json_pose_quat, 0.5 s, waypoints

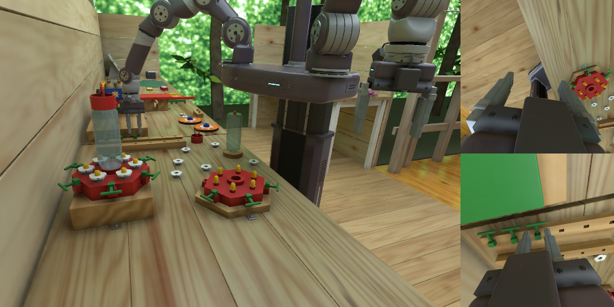R 343 -497 57, 3 8 -100, -92 40 0, 30. L 236 423 267, 1 1 -100, 57 -82 0, 94. Base. Camera 819 589 405, -64 -67 -37, -73 68 4
{"right": {"position": [0.343, -0.497, 0.057], "rotation": [0.034, -0.547, 0.836, 0.024], "gripper": 0.030}, "left": {"position": [0.236, 0.423, 0.267], "rotation": [0.001, -0.954, -0.300, -0.005], "gripper": 0.094}, "base": [0.000, 0.000, 0.000]}

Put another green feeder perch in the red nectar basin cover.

{"right": {"position": [0.345, -0.493, 0.040], "rotation": [0.040, -0.544, 0.838, 0.026]}}
